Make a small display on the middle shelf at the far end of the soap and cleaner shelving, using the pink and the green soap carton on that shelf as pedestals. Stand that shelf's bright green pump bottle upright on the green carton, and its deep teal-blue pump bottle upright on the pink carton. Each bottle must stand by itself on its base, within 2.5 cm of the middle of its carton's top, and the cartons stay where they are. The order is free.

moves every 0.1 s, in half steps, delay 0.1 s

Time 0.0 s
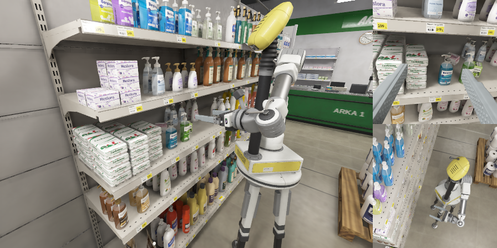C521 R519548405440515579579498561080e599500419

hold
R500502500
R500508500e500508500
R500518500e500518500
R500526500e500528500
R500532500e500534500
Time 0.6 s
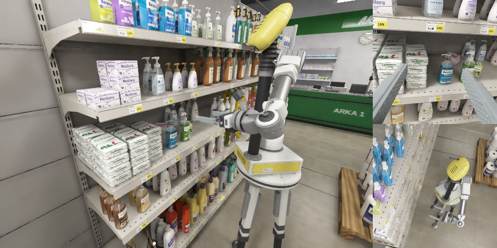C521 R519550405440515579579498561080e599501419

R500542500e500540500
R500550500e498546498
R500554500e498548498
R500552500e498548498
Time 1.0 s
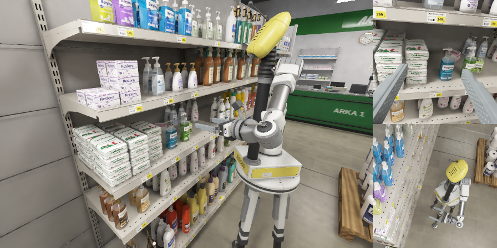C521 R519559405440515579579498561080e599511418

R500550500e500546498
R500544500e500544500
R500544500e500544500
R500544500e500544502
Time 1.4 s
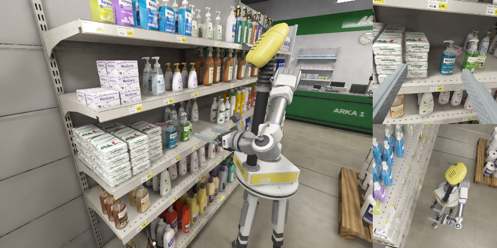C521 R519568405440515579579498561080e599518418

R500544500e500544500
R500542500e500544502
R500544500e500546500
R500548500e500546500
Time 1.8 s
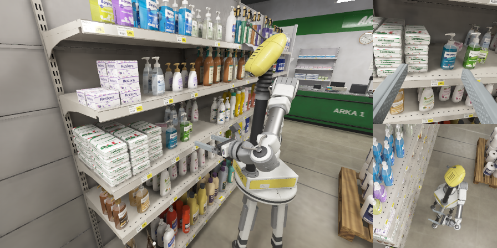C521 R519576405440515579579498561080e599526418

R500546500e500546500
R500544500e502546500
R500544500e500546500
R500546500e500546500
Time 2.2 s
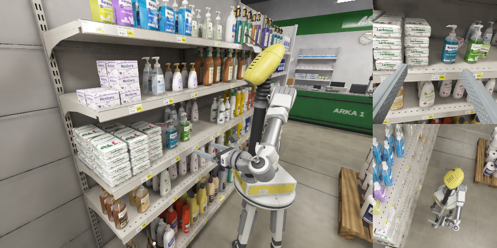C521 R519585405440515579579498561080e599536418

R500548500e500546500
R500546500e500546500
R500546500e500546500
R500544500e500546502
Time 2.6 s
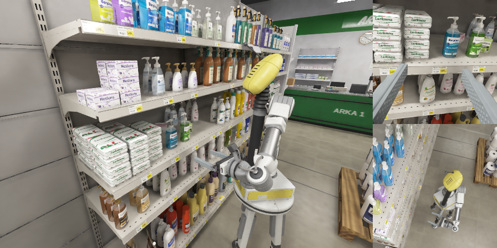C521 R519595405440515579579498561080e599545418

R500548500e500548500
R500548500e500548500
R500546500e500546500
R500542500e500544500
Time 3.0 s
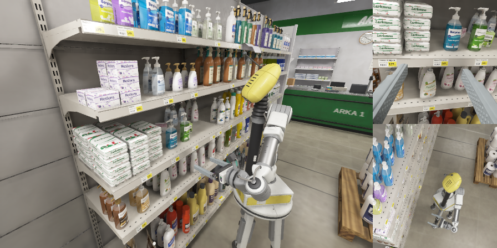C521 R519605405440515579579498561080e599556418

R500544500e500544500
R500546500e500544500
R500546500e500544500
R500544500e500544500
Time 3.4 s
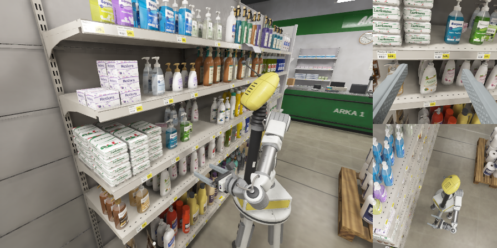C521 R519613405440515579579498561080e599563418

R500544500e500544500
R500540500e502544502
R500534500e503542505
R500524500e503534505
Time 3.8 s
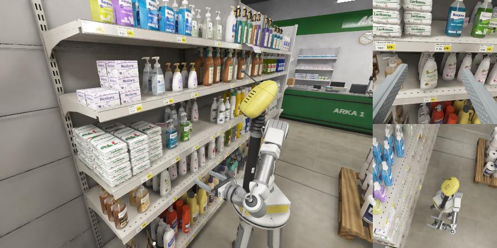C521 R519622405440515579579498561080e599574418

R500516500e502522502
hold
hold
hold
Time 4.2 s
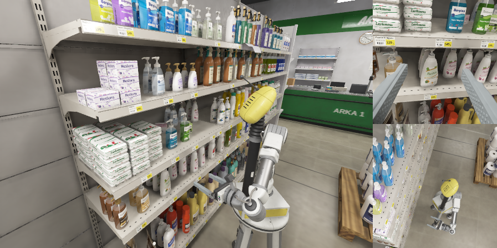C521 R519625405440515579579498561080e599576419

hold
R514508490499496494500
R530514477498492487500
R556524457498484479500
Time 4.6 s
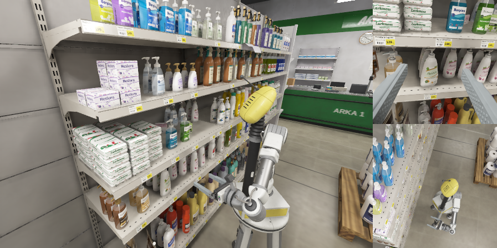C521 R520625405440516578579498561080e600576419

R571532443497480473500e513488517
R582536437495476469500e509488520
R582534439496474467500e507488519
R581534441496472467500e511488516
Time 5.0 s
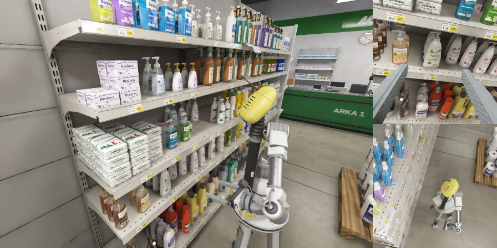C521 R533630395434528570569487571080e602574422

R581532445496474467500e507490517
R575530452496474467500e507492517
R573526456496472467500e511490520
R570522461496472467500e508488524
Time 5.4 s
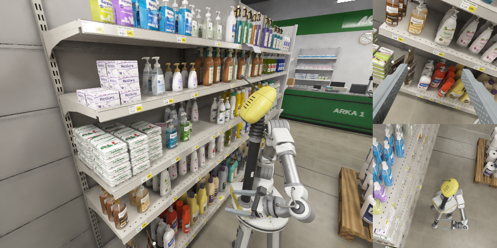C521 R549637384431545556551475583080e604572425

R567522467496472467500e505486527
R561518476495472469500
R560514482493472468500
R557508490494474466500e510482546
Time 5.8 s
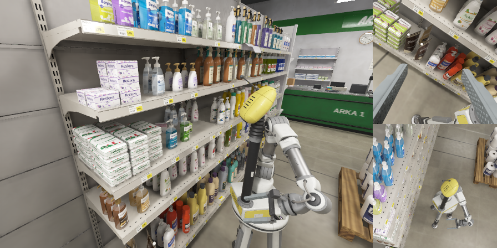C521 R562641377433561541527469591080e606569430

R551506497494474466500
R546502504494474466500
R547500510492474466500
R543496520492476466500
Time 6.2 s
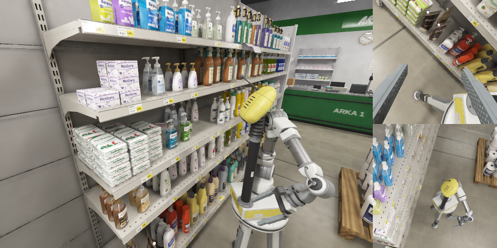C521 R572642377442577527503469595080e609566440

R544492528492476466500
R542488536490476466500
R543484544492476466500
R545480559492478464500
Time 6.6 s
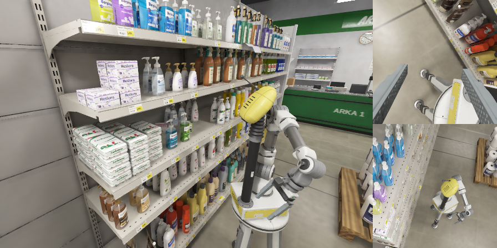C521 R581641381457589514481476595080e619563455

R548478571494480464500
R555476589493484468500
R560474600494488475500e570526600
R561476604497496485500
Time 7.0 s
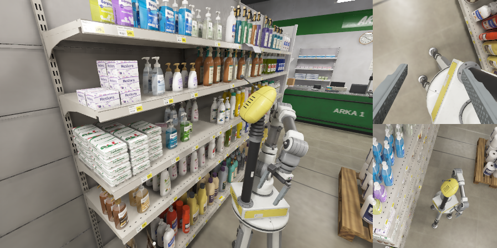C521 R590637395477597504464488592080e633564472

R559482606499504496500
R556486609501514508500
R551488613501522516500
R540490609502528523500
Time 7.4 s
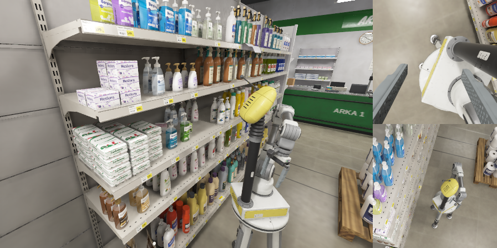C521 R602633416482598501464492593080e648573493

R529492603503532527500
R512492595501534527500
R498492591501536527500
R483492586500536524500
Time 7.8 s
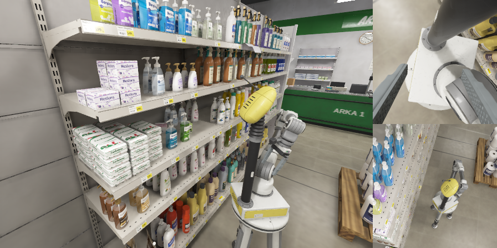C521 R608631436466594506485489598080e664589508

R473492585500536524500
R457490582498538524500
R443488581496538522500
R429488579497540520500
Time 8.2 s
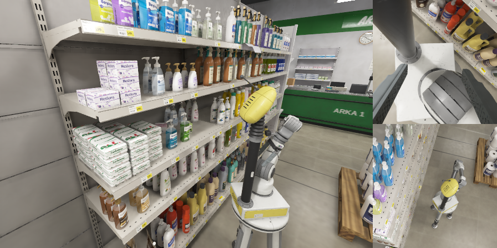C521 R603629452454588514510490599080e674601512

R417486577497538520500
R408486575498538522500e509486473
R399484576498536522500e501474470
R394482573500534522500e495460460
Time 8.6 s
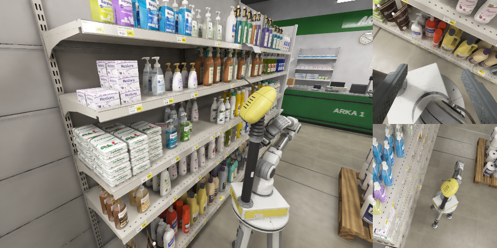C521 R588627467448582523536497593080e678603509

R391482568500532524500e486450455
R389482564504528525500e478442451
R387480563507526528500e469438448
R386476559513522529500e461434442
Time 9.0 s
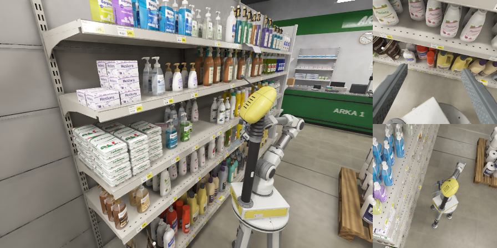C521 R564624482442574535557505582080e674591499

R382474559517518531500e452434437
R383472555523512532500e445434433
R385472551529510531500e437434430
R390472546533508532500e425436428
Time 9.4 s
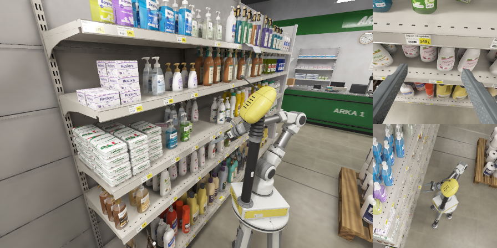C521 R545620492436559548564508576080e667581489

R398472539533506530500e419442431
R407472534534504528500e411450440
R414474530534502524500e407458451
R427480522529500519500
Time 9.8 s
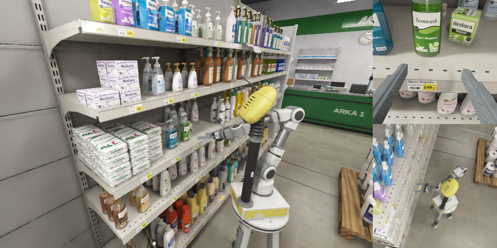C521 R526615501430535562567504574080e651570477

R447484515522500516500
R471490505
R488496500
hold
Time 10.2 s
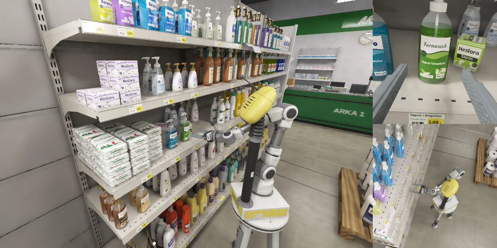C521 R515612504427518566567500574080e639565471

hold
hold
R488502512
R473504526502500500500
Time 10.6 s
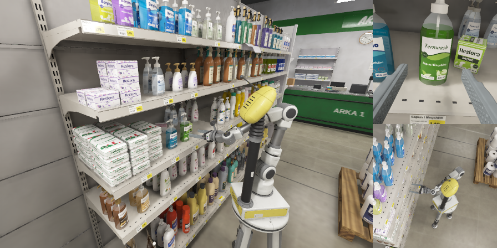C521 R514611504427518566567500574080e638565471

R456506543
R444508551
R437508556
R440506554
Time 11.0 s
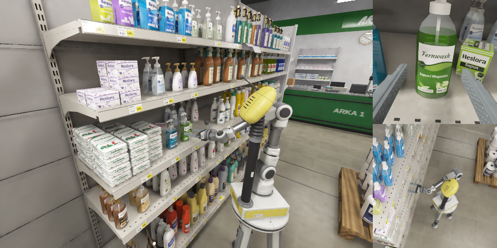C521 R505613512427517566567500574080e630563468

R449504546
R459502537
R471502527
R480502519
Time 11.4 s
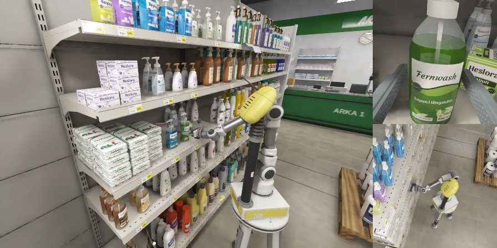C521 R495613521427517566567500574080e617562466

R490500510
hold
hold
R500500498500500500460
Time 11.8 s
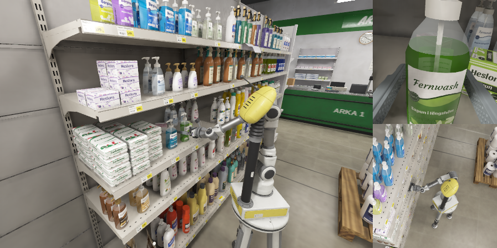C521 R494614523427517566567500574080e614563465

R500500498500500500460
R500500500500500500460
R500500500500500500490
R500498500500500500490
R500486500500500500490
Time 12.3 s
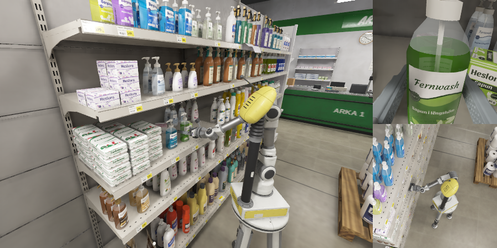C521 R494614523427517566567500574066e614563465

R500472500
R500454500
R500450500
R502462500
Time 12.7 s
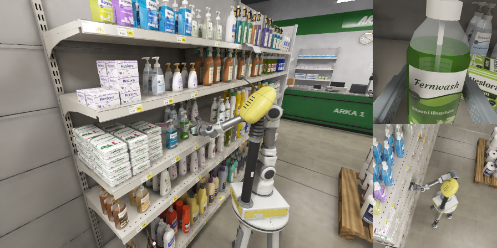C521 R493607523427517566567500574066e617563466

hold
hold
hold
R489486504500498500500
